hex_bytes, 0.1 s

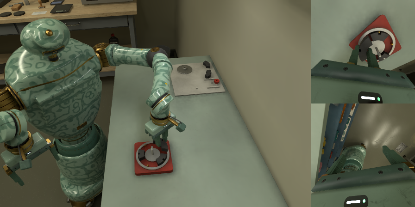R -404 617 385, 0 100 0, -68 0 -73, 110. L -5 677 532, 0 100 0, -76 0 -65, 24. Base. Camera 748, -3 67 74, 100 4 0

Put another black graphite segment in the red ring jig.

80080080080080080000080080581F8007FF80ED4D800800800
